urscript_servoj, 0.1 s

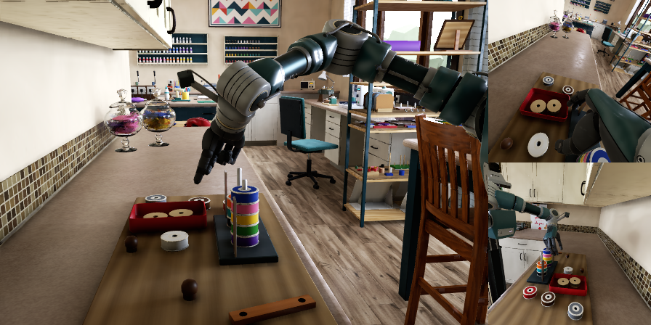R joints 116 14 -116 86 -101 95 -24, 634 -51 160, 39 6 -92, 16 -99 0, 69, tips 15 4 124, 24 89 125, 7 89 126, -10 41 65, -21 40 59. Torso joints 684. Base. Camera 373 745 366, 21 -95 -22, -98 -21 0
servoj([2.0228, 0.2410, -2.0261, 1.5036, -1.7551, 1.6541, -0.4267])
rq_move(71)
set_thumb([0.015, 0.004, 0.124])
set_index([0.024, 0.089, 0.125])
set_middle([0.007, 0.089, 0.126])
set_ring([-0.010, 0.041, 0.065])
set_little([-0.021, 0.040, 0.059])
set_torso([0.684])
set_base([0.000, 0.000, 0.0000])

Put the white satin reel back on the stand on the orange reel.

servoj([1.9241, 0.1253, -2.0447, 1.3304, -1.7742, 1.6357, -0.4008])
set_index([0.024, 0.088, 0.125])
set_little([-0.021, 0.039, 0.060])
set_base([0.000, 0.000, -0.0002])
